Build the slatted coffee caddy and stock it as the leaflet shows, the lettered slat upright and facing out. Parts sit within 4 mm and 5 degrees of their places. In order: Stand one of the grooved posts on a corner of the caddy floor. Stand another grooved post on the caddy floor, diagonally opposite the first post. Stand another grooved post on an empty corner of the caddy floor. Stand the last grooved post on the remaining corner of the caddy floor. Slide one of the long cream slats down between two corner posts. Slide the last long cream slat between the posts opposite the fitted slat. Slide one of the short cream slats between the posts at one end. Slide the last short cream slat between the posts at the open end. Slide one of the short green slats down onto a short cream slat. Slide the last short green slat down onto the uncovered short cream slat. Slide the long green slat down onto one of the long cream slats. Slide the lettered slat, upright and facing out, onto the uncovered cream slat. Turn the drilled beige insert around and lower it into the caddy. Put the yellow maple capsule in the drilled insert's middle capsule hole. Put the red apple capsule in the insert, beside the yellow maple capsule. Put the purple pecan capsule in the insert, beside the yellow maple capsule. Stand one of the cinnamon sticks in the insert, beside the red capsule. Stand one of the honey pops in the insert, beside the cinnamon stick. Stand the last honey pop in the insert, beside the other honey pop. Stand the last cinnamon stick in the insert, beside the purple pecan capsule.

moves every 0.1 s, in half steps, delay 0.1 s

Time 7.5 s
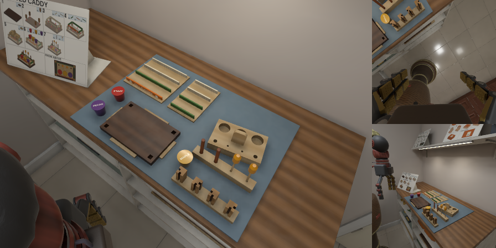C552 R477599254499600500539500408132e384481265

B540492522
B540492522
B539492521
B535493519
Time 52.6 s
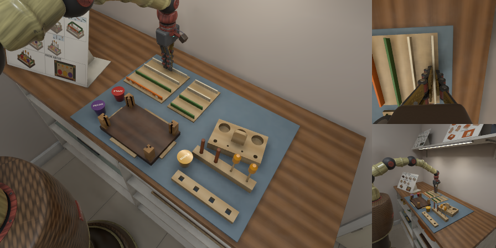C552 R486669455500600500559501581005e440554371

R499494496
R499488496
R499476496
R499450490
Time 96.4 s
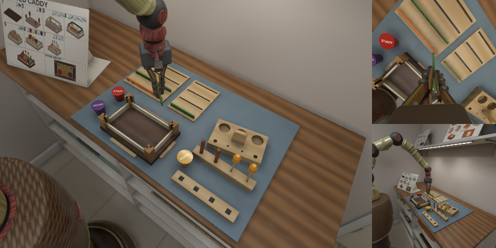C552 R479648394500600500598500520005e431506332

R412498471500558500500
R414496472500558503500
R417496472500556503500
R421496474500554503500
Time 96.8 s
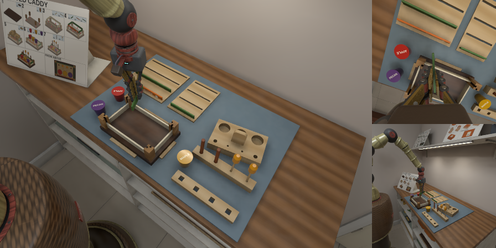C552 R460648388500600500597500476005e421501327

R433498476501546501500
R449496481501534501500
R468498488500520503500
R485500492499510501500
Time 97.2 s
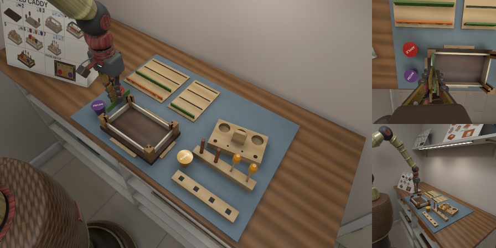C552 R446647384500600500584500445005e414497323

R496500498
R499500499500502500500
hold
hold
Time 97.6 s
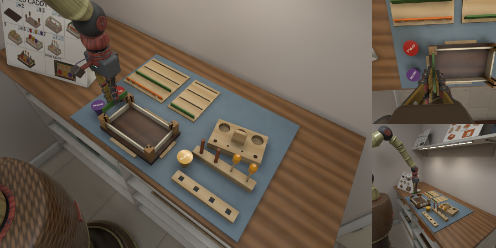C552 R444648383500600500581500441005e414497324

hold
R499504496
R499512496
R499512499
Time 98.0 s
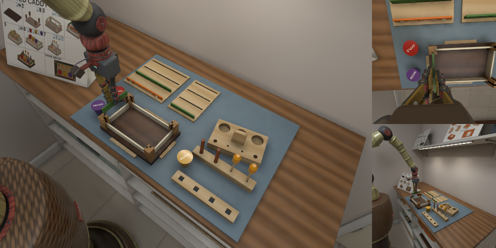C552 R444649383500600500581500441005e414497324

R499508499
R499508499
R499508496
R500504497
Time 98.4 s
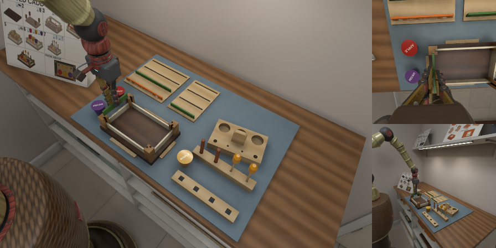C552 R443652383500600500581500441005e414499326

hold
hold
hold
hold
R497508497
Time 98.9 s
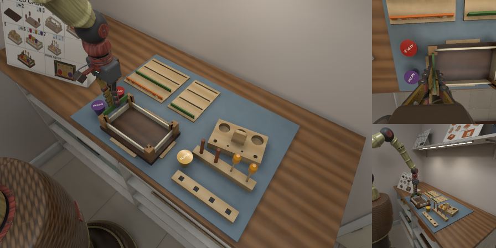C552 R444653383500600500581500441005e415499326

R499520496
R500524497
R500520497
R499512496
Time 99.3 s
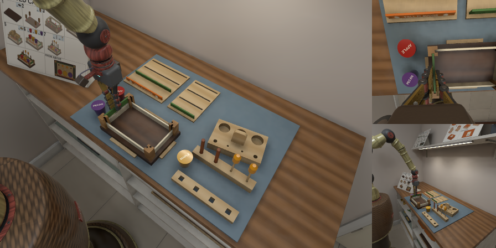C552 R444657383500600500581500441005e416501328

hold
hold
hold
R499498499500500500512
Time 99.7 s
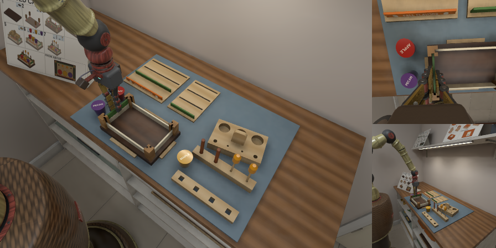C552 R444658383500600500581500441005e416502329

hold
hold
hold
hold
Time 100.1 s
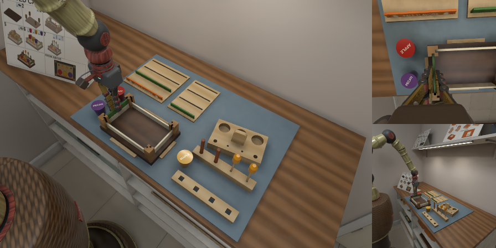C552 R443658383500600500581500441005e416502329

hold
hold
hold
R499494496
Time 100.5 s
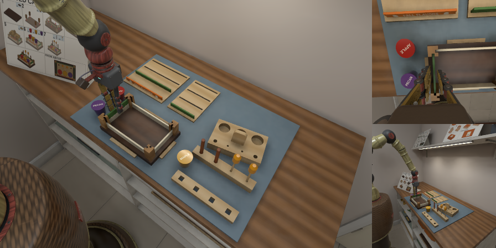C552 R443659383500600500581500441018e416503329

R499486496
R500476497
R500460497
R501450499500498500500
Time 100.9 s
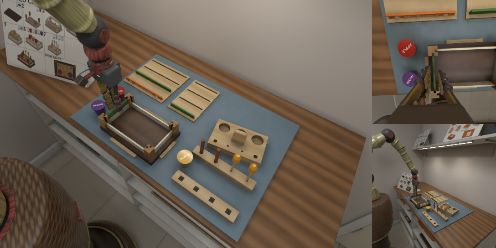C552 R444655383500600500581500441018e416501328

R510460499500490500500
R523478501500482500500
R544492504499468501500
R560496508499454501500
